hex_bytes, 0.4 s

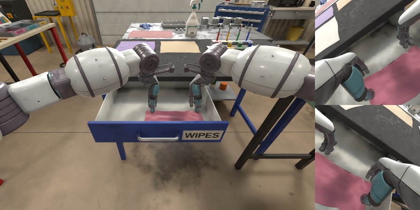R 183 463 544, -1 93 -38, 1 38 93, 57, tips 22 20 154, 30 97 155, 6 97 155. L -23 462 542, 0 93 -37, -1 -37 -93, 56, tips 22 -19 153, 30 -96 155, 6 -96 154. Base. Head 0 40. Camera 1236, 0 64 77, 100 0 0

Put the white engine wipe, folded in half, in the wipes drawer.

81F72862F6468047FD8668008008008008008008008008007E58D66319BB7FD7FE866800800800800800800800800800800800800800800
